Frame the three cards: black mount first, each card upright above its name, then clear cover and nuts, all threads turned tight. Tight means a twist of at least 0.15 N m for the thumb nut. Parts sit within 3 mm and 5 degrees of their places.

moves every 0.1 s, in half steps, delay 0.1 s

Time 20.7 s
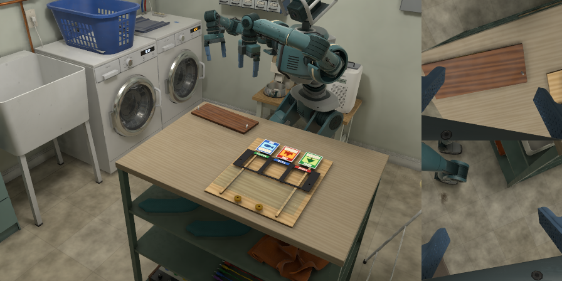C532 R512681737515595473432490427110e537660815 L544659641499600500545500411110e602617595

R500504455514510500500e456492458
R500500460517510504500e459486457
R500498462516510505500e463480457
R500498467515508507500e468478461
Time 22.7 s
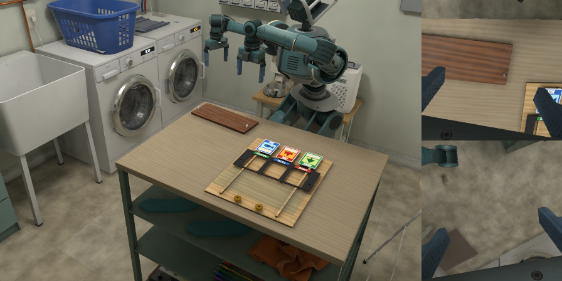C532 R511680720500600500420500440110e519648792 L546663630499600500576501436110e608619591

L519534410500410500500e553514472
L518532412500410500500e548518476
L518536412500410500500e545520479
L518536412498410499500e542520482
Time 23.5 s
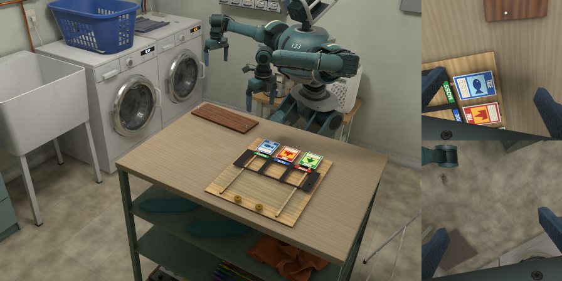C532 R511680720500600500420500440110e519648792 L555679590500600501577500563110e628627580

L519534410498408499500
L518536412498410499500
L518536412497410501500
L518534412497410501500
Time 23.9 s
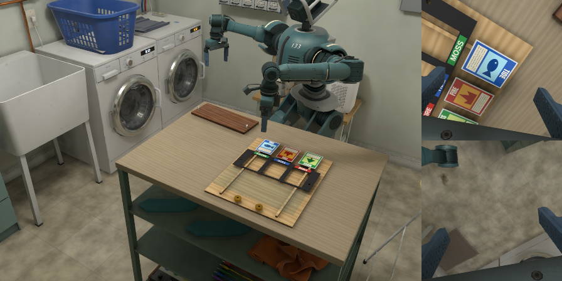C532 R512680720500600500420500440110e519648792 L559686571500600501518499598110e633632578

L519534410498410499500
L518534412498410499500
L517536414498412499500
L517538418497418501500
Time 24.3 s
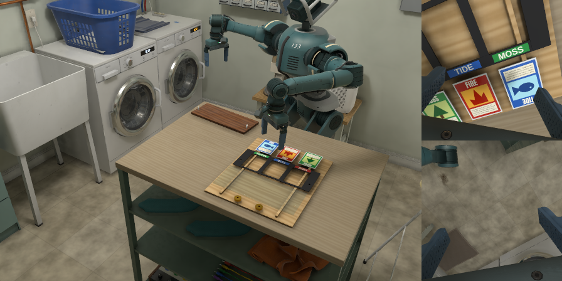C532 R512680720500600500420500440110e519648792 L563694551500600500451500587110e633636577

L514540433497432501500e484526495
L511542450499450502500e487530494
L505538470500472500500
L502528489498488499500
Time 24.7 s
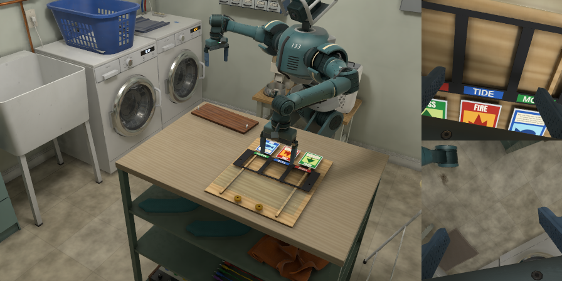C532 R512680720500600500420500440110e519648792 L566703537500600501417500555110e630642576

L498512499
L500504500
hold
hold
L500512496501500503500
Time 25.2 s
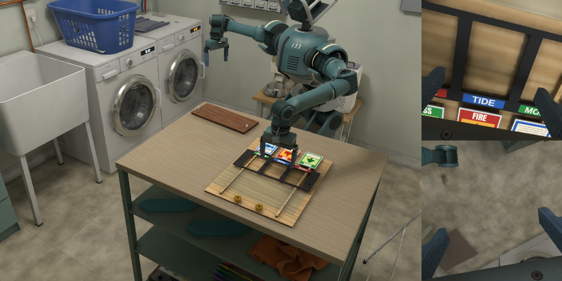C532 R512680720500600500420500440110e519648792 L566706537500600500415500553110e629643576

L500526493
R500500500 L502530494499500502500
L501524498
L500512500
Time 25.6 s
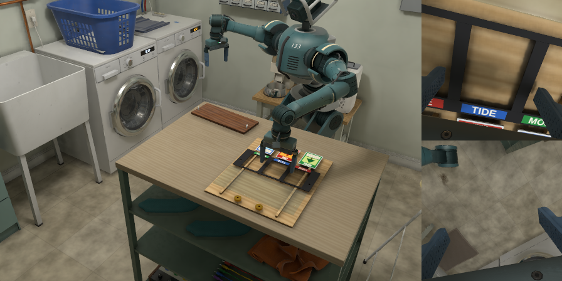C532 R511680720500600500420500440110e519648792 L566711536499600500415499553110e629645576

hold
hold
L500500500500500500487
hold
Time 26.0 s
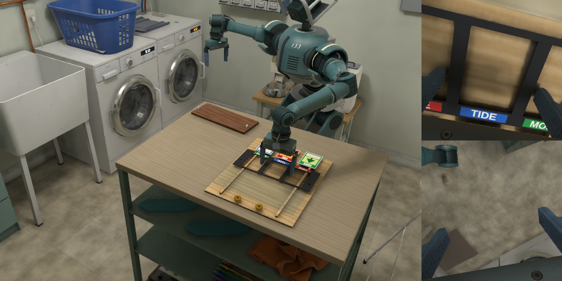C532 R512680720500600500420500440110e519648792 L566712536499600499415499553110e629645576

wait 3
L500500500500500500495
hold
hold
L499484502
L498466506
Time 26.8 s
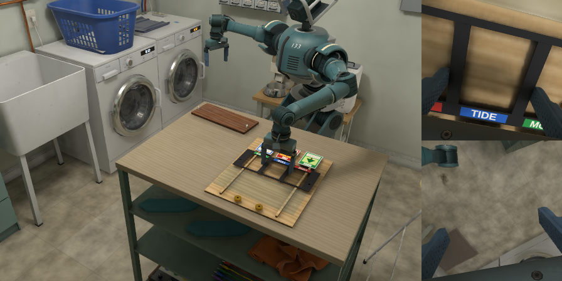C532 R512680720500600500420500440110e519648792 L566712536499600499415499553100e629645576

L488450526500502500500
L477446551
L464460579500502500500
L455478600500502500500
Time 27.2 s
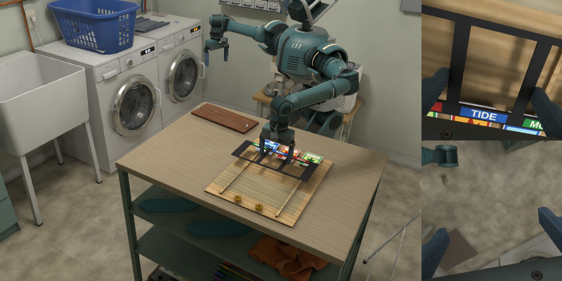C532 R512680720500600500420500440110e519648792 L564702541499600499416499554100e631642576

L451492611503504499500e484482506
L450498615503504499500e471480508
L451502614e466484509
L451500614500502500500e456482512
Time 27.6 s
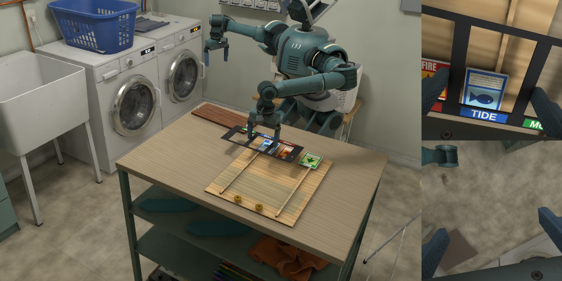C532 R512680720500600500420500440110e519648792 L553700565499600499417500556100e627638577

L451500614500504500500
L449500612502504501500
L449502612503504499500
L451500614
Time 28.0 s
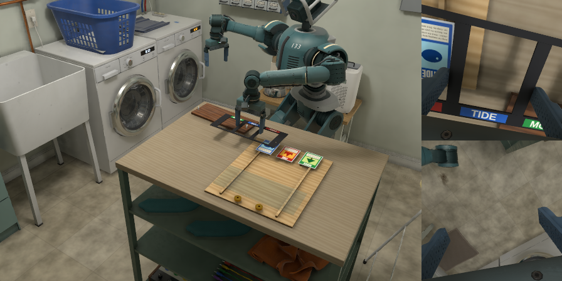C532 R512680720500600500420500440110e519649792 L542700590499600499418500557100e616635581

L451500614500504500500
L449500612e427484544
L453500607502504501500e428484549
L454500601
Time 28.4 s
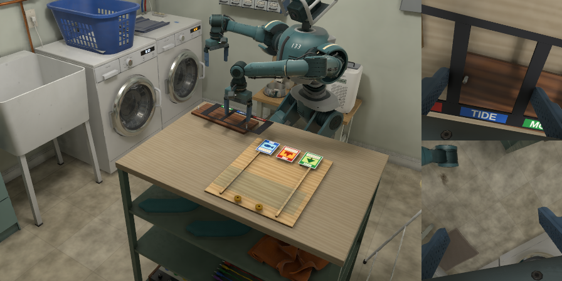C532 R512680720500600500420500440110e519648792 L531700615500600499420500560100e600632589

L461500587500502500500
L470500569500502500500
L480500546
L487500527
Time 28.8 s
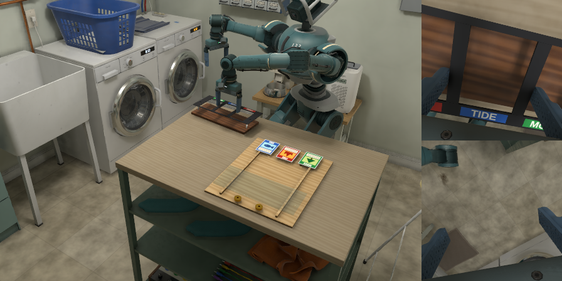C532 R511680720500600500420500440110e519648792 L522700635500600500421500561100e587631599

L493500515
hold
hold
hold
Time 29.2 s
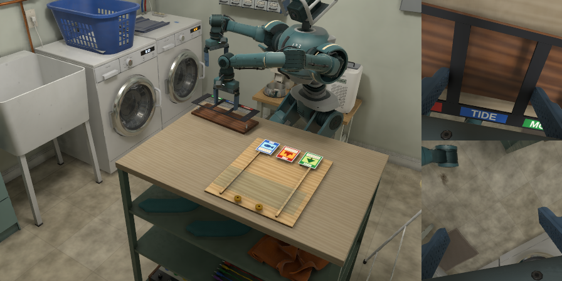C532 R512680720500600500420500440110e519648792 L521700639500600500421500561100e584631602

hold
L501508498
L499518497
L498526499
L497528501
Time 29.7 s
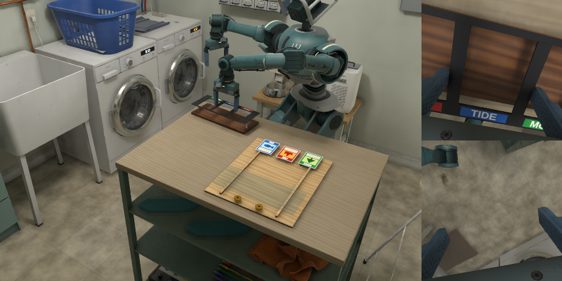C532 R512680720500600500420500440110e519648792 L521703638500600500421500561100e584632601

L498524499499500502500
L500516500
L500508500
hold
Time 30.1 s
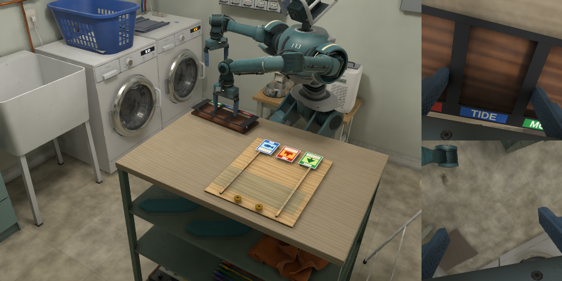C532 R512680720500600500420500440110e519648792 L520707638499600499421500561100e583634601

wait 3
L502498501
L502502501
L500506500
L500510500
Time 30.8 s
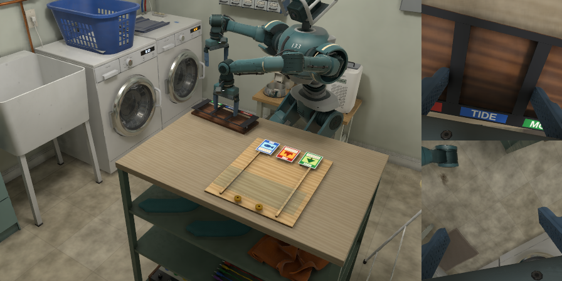C532 R512680720500600500420500440110e519648792 L520707638499600499421500561100e583634601

L500510500
L500508500
L500508500
L500510500
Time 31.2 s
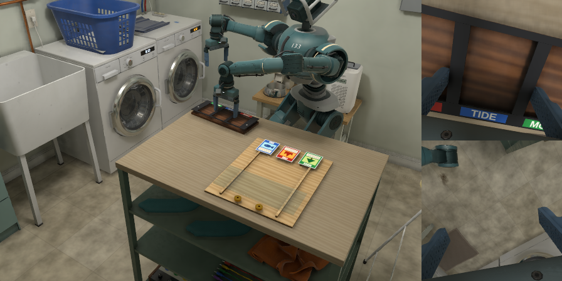C532 R512680720500600500420500440110e519648792 L520709638499600499421500561100e583635601

L500510500
L500510500
L500510500
L500506500
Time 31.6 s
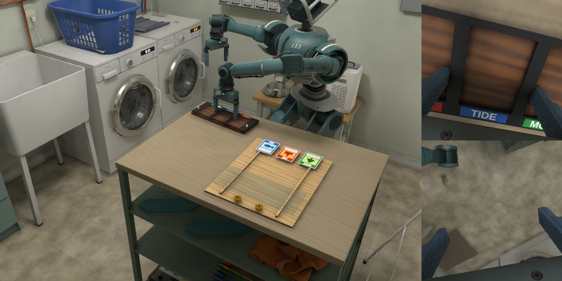C532 R512680720500600500420500440110e519648792 L520712638499600499421500561100e582636601

L500502500
hold
hold
L500500500500500500510
hold
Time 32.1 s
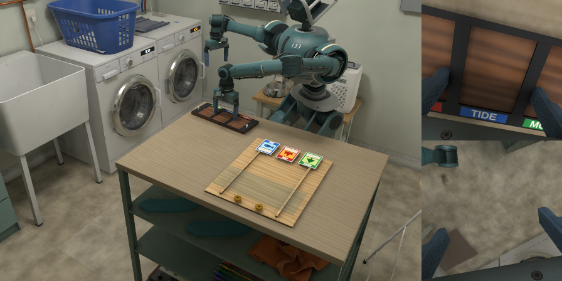C532 R512680720500600500420500440110e519648792 L520713638499600499421500561100e582637601

hold
hold
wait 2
L501486498
L503468495
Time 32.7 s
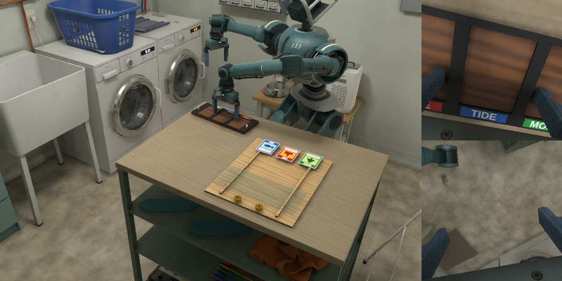C532 R512680720500600500420500440110e519648792 L520712638499600499421500561110e582637601

L514452478
L526448455500498500466
L541460429
L553480410501496498500
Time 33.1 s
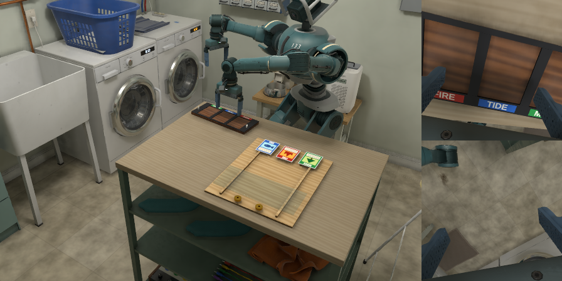C532 R512680720500600500420500440110e519648792 L525702631499600499420499561104e588632597

L561492401501496498500e581496447
L563498398501496498500e583502451
L563500398501496498500e582508457
L561500397498496499500
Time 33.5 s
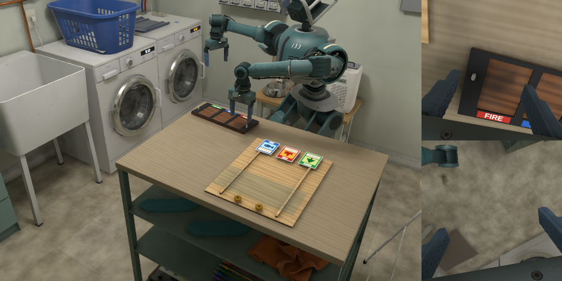C532 R512680720500600500420500440110e519649792 L538700609499600501419499558076e605632586

L561500397498496499500
L562500399501496498500
L559502400499496497500
L554506409498496499500
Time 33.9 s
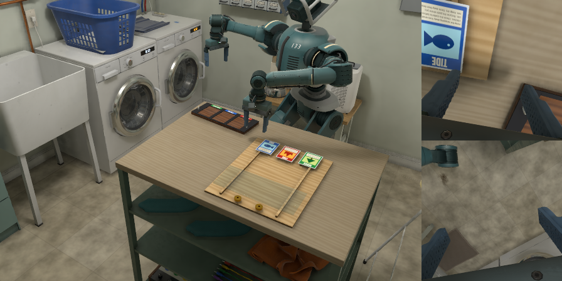C532 R512680720500600500420500440110e519649792 L552701586500600501417499556076e624635578

L545512426
L534518443500498500500
L520522465e515506498
L509520487498498499500
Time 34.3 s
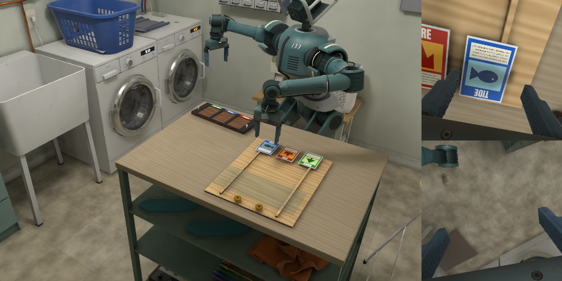C532 R512680720500600500420500440110e519649792 L561704571500600501416499554076e635640576

L502510497
hold
L500502500
hold
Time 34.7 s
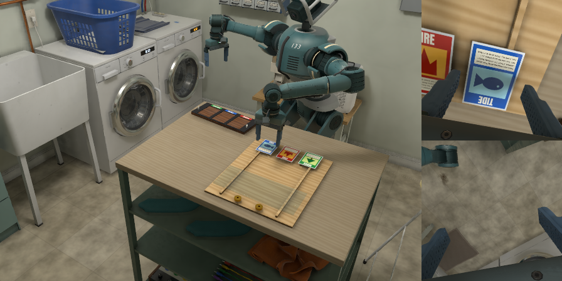C532 R512680720500600500420500440110e519649792 L562706570500600500415500553076e635640576

hold
hold
L500512500
L500524500499500502500
L500528500
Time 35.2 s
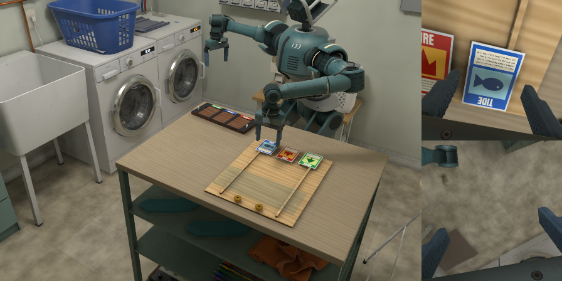C532 R512680720500600500420500440110e519649792 L562707570500600500415500553076e635641576

L500522500
L500512500
hold
hold
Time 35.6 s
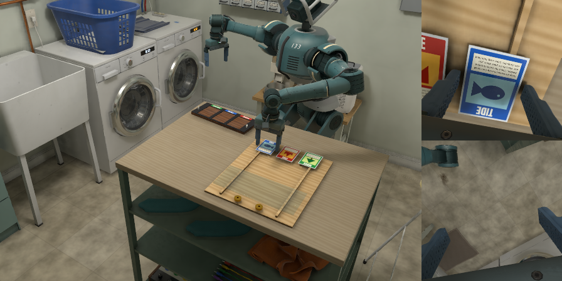C532 R512680720500600500420500440110e519649792 L561712570500600499415500553076e635642576

L500500500500500500489
hold
hold
L500500500500500500496
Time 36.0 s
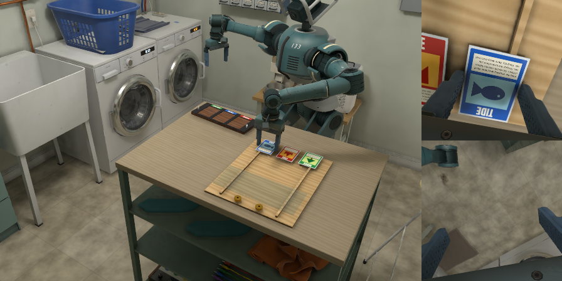C532 R512680720500600500420500440110e519649792 L561712570500600499415500553067e635642576

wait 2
L499484502500502500500
L496468507500508500500
L486460522502530501500
L483468527500538500500
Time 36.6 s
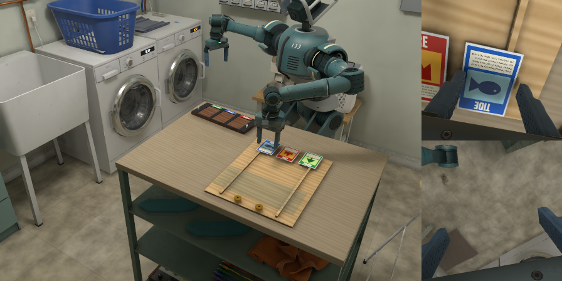C532 R512680720500600500420500440110e519649792 L561708571499600499417500556063e635641576

L490484515500522500500
hold
hold
L503502495500494500500
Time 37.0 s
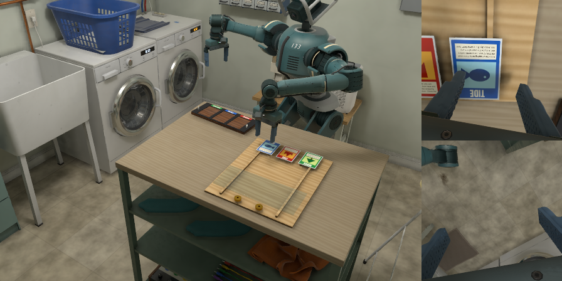C532 R512680720500600500420500440110e519649792 L559704575499600500428500570063e634640576

L509504489500486500512
L514508483501480498500
L515510481501476498500
L511508486500480500500
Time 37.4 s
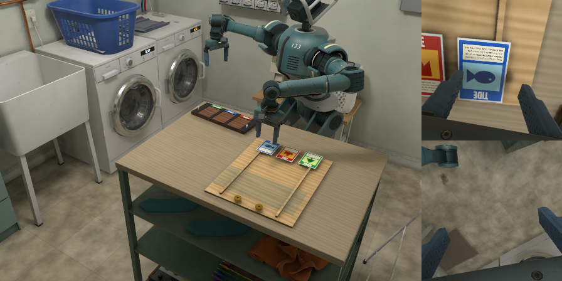C532 R512680720500600500420500440110e519649792 L561705572500600500422500563073e635641576

L506504490500486500500
L503502495
hold
hold
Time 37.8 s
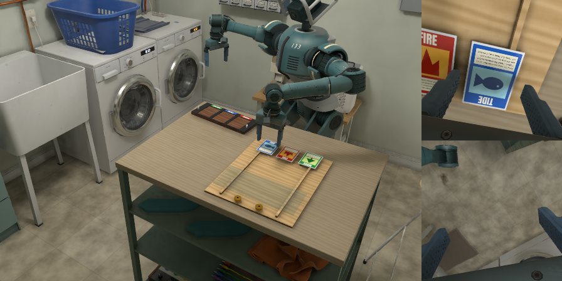C532 R512680720500600500420500440110e519649792 L562706570500600500416500554075e636641576

hold
L500502500
L500506500
L500510500
L500512500497498501500
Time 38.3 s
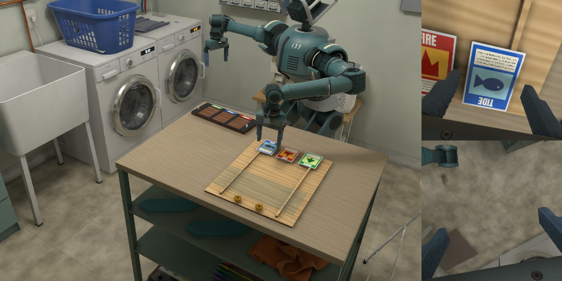C532 R512680720500600500420500440110e519649792 L562707570500600500416500554075e636642576

L500512500
L500510500
L500510500
L500512500
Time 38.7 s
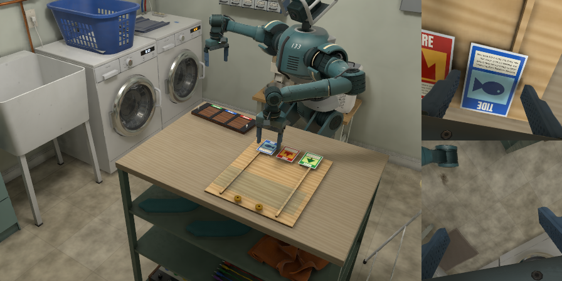C532 R512680720500600500420500440110e519649792 L562709570500600499415500553075e636642576

L500512500
L500510500
L500506500
hold
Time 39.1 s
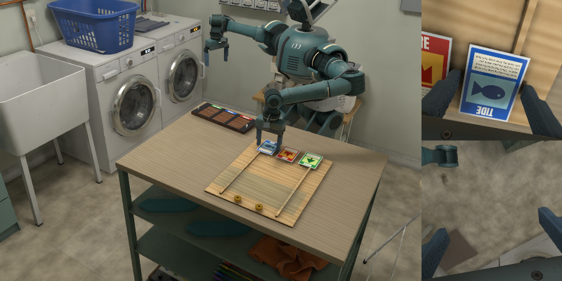C532 R512680720500600500420500440110e519649792 L562712570500600499415500553075e636643576

hold
L500500500500500500489
hold
hold
hold
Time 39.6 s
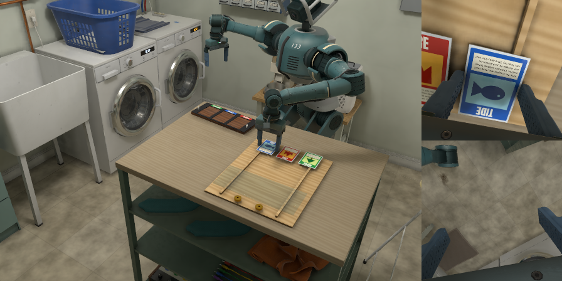C532 R512680720500600500420500440110e519649792 L562712570500600499415500553067e636643576

hold
L500500500500500500496
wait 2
L497484501500502500500
L495468504500508500500
L486458522500530500500
L474458540500556500500
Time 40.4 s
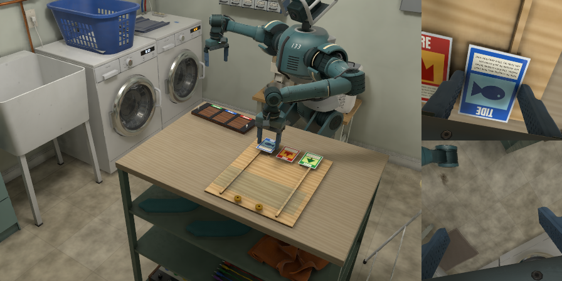C532 R512680720500600500420500440110e519649792 L562708570500600499417500555067e636642576

L466472554500574500500e465478506
L461488561500584500500
L459498564500590500500
L458502566500590500500
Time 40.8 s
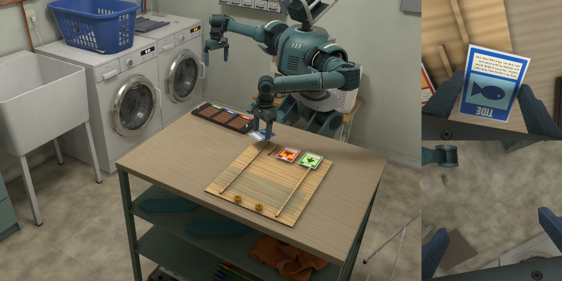C532 R512680720500600500420500440110e519648792 L555702581499600499456501590067e630638577

L458500566500592500500
L459500564501592498500e448492514
L457500563501590498500e446490518
L456500565500590500500e445494519
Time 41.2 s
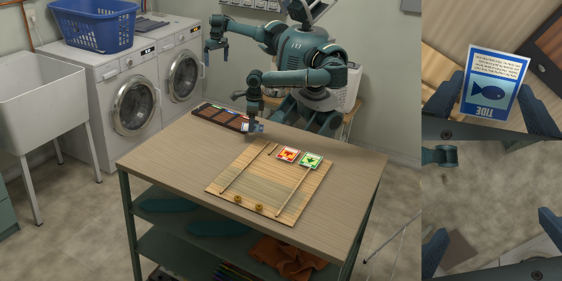C532 R512680720500600500420500440110e519649792 L546702596499600499524501597067e618637579

L458500566500590500500
L458500566500592500500
L459500564500592500500
L459500564500592500500
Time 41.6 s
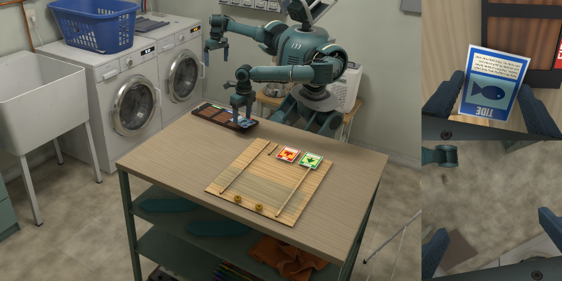C532 R512680720500600500420500440110e519649792 L536702610499600499581501559067e606637584

L459500564500592500500e446500532
L457500563500590500500
L458504561500586500500
L462508559500584500500
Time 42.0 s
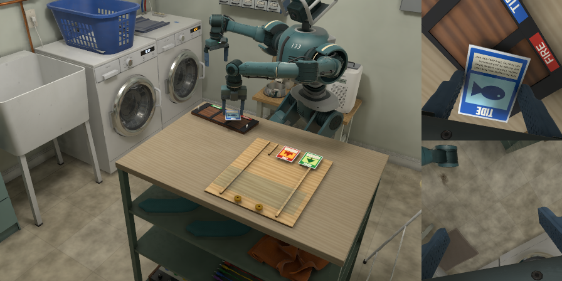C532 R512680720500600500420500440110e519649792 L527702624499600499600501493067e593638591

L469518549500570500500
L475528539499554502500
L486530522501532503500
L495526508502512501500
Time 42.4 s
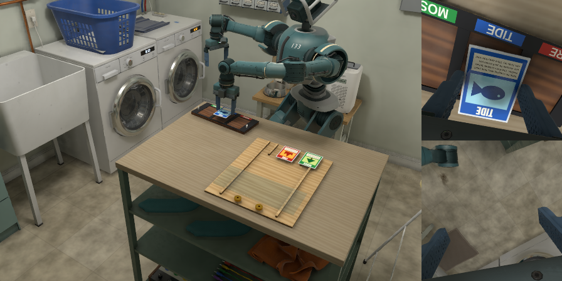C532 R512680720500600500420500440110e519649792 L520706636499600499582501443067e584642598

L500516500
hold
hold
hold
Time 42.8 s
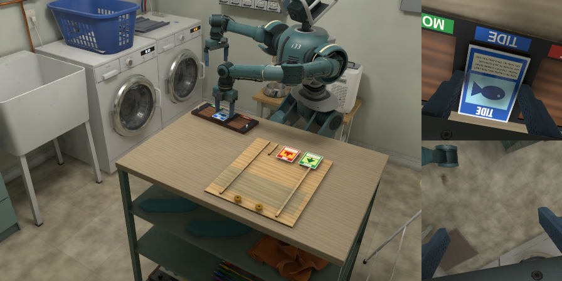C532 R512680720500600500420500440110e519649792 L519710637498600500579501439067e583644598

L500504500501500498500
L502508501
L502508501
L500506500
L500506500
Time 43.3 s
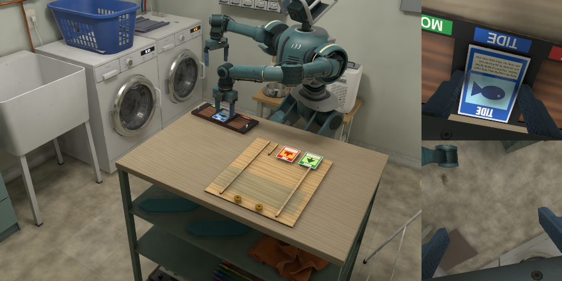C532 R511680720500600500420500440110e519649792 L519711637499600500579501439067e583644598

hold
L500502500
hold
hold
L500500500501500498510
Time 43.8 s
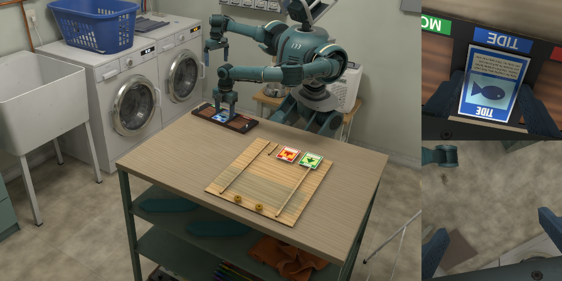C532 R512680720500600500420500440110e519649792 L519712637499600500579501439067e583645598

L500500500500500500506
L500500500500500500500
hold
hold
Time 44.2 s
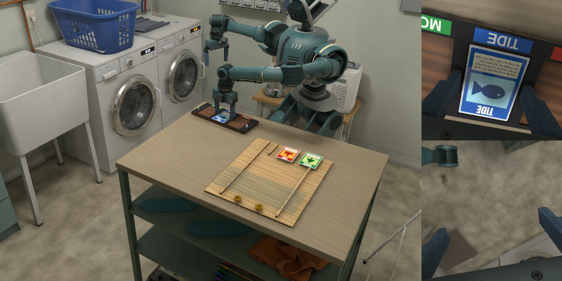C532 R512680720500600500420500440110e519649792 L519712637499600500579501439073e583645598

hold
L501484498
L506466494
L521454475e526470481
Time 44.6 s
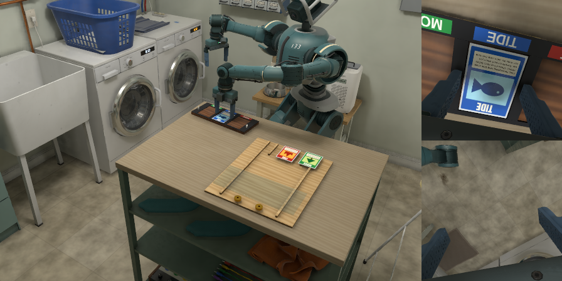C532 R511680720500600500420500440110e519649792 L519709636499600501579501439073e583644598

L537452453500498500503
L558464428500496500500
L572482413500496500500
L577494405498496499500
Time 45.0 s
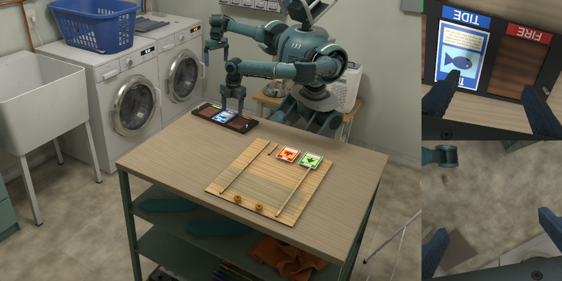C532 R511680720500600500420500440110e519648792 L529701624499600500580501440076e593639591

L579500403499496497500
L579500403e599504461
L579500403500498500500
L579498403498496499500
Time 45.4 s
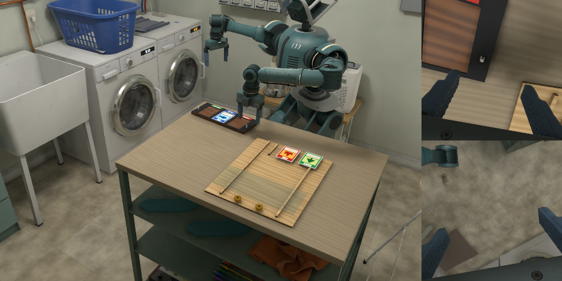C532 R511680720500600500420500440110e519649792 L547700603499600500581501442076e615640579

L579500403499496497500
L577500405499496497500
L579500403498496499500
L575500405
